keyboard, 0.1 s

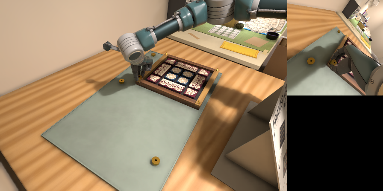R -5 468 659, 2 100 4, 38 -4 93, 17, tips 17 31 124, 24 62 126, 6 64 125, -10 43 56, -22 42 51. Base. Camera 522, 2 66 75, 100 -3 0

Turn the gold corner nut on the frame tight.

> d1 r3 w1 q12 z2 thumb 0 -1 0
